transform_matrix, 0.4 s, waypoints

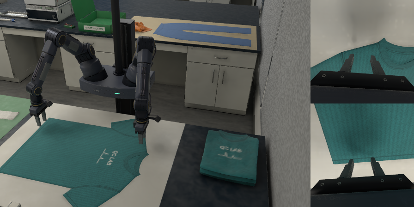R 506 -297 49, -1 0 -100, 100 0 -1, 47. L 507 329 51, 0 0 -100, 100 0 0, 46. Base. Camera 1796 743 1128, -82 -22 -53, -26 97 0
right matrix: 0.001 1.000 -0.007 0.506 1.000 -0.001 0.001 -0.297 0.001 -0.007 -1.000 0.049; gripper: 0.047
left matrix: 0.002 1.000 -0.002 0.507 1.000 -0.002 0.000 0.329 0.000 -0.002 -1.000 0.051; gripper: 0.046
base: 0.000 0.000 0.000

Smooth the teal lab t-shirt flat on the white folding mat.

right matrix: 0.000 1.000 -0.004 0.506 1.000 0.000 0.000 -0.298 0.000 -0.004 -1.000 0.015
left matrix: 0.003 1.000 0.001 0.507 1.000 -0.003 0.000 0.330 0.000 0.001 -1.000 0.015
